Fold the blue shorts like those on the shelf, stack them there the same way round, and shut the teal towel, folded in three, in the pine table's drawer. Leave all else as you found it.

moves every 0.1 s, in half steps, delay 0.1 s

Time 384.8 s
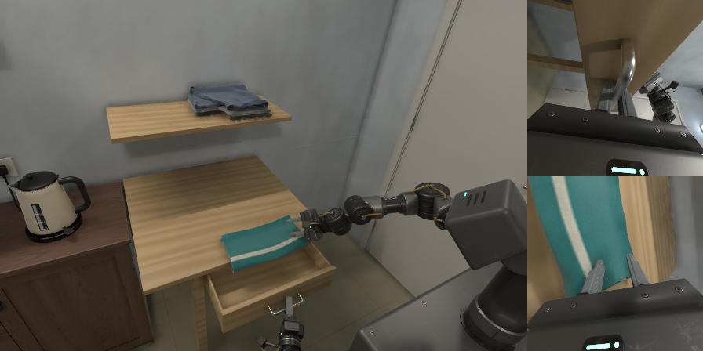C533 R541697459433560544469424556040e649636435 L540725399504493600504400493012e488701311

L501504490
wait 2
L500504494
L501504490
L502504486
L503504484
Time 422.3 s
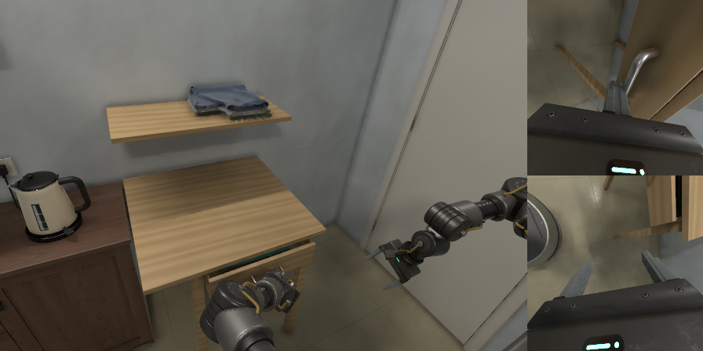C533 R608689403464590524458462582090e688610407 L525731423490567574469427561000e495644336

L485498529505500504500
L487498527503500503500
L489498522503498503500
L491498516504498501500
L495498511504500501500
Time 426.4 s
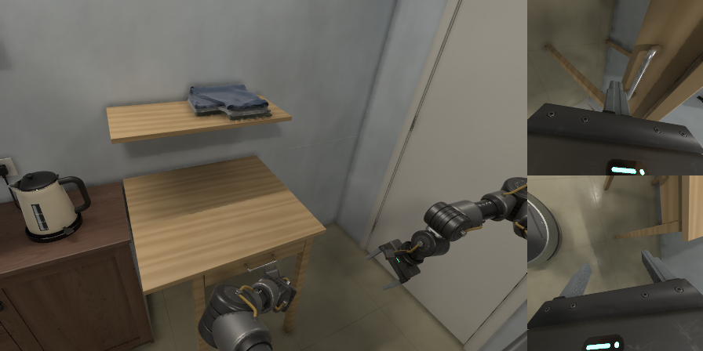C533 R608689403464590523458462582090e688610407 L524729422488562577471423557000e493645334

L513486450493500496540
L513480450491500495540
L508478446491500495540
L508472446489500495540
L505468445489500495540e471466487
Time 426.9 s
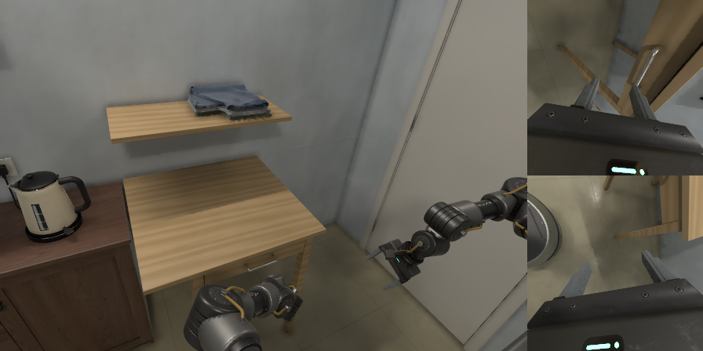C533 R608689403464590523458462582090e688610407 L527724410490568573468428562069e486641330

L503462444489500495540e473462487
L499458443489500496526
L497454441487500496500
L496452440487500494500
L494450444489500495500
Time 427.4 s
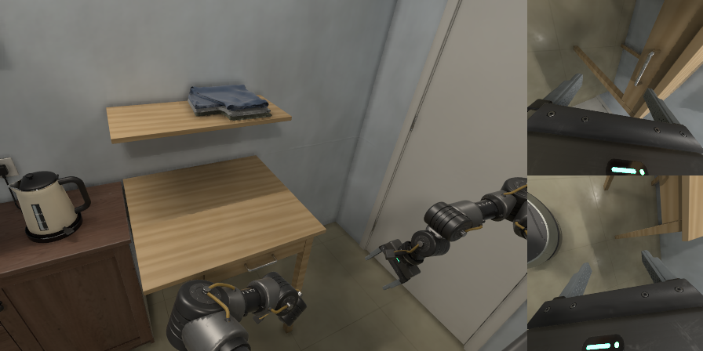C533 R608689403464590523458462582090e688610407 L527714396493574566465436568110e479632326

L495454450491500495500
L496462459492500498500
L497472470494500498500e493464496
L499486483e497476501
Le502488501
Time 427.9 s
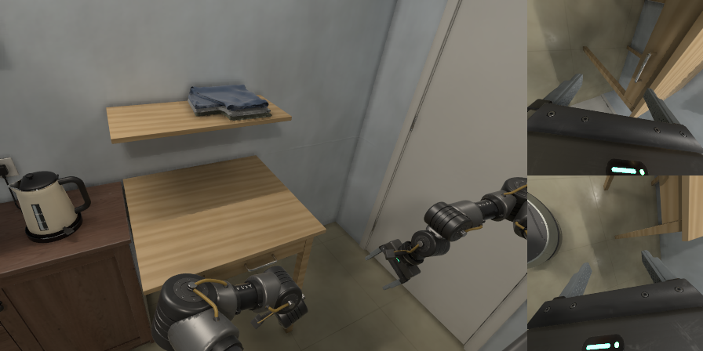C533 R608689403464590523458462582090e688610407 L527706387495578563463440571110e476623323

L498500499498500499500
hold
hold
hold
hold
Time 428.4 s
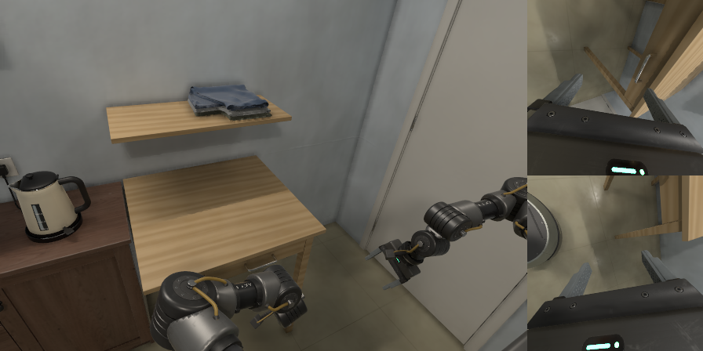C533 R608689403464590523458462582090e688610407 L526706387495578562463441572110e476623323

hold
hold
hold
hold
hold
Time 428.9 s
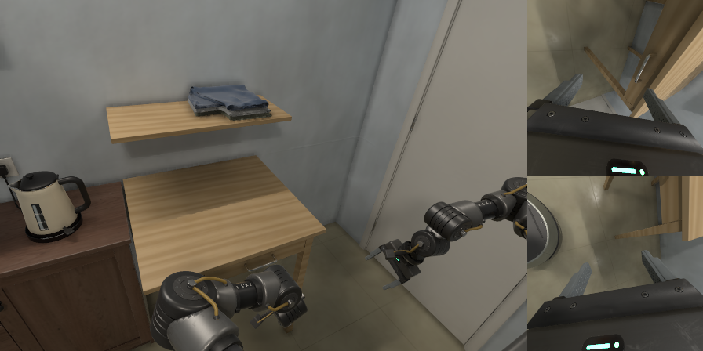C533 R608689403464590523458462582090e688610407 L526706387495578562463441572110e476623323

done
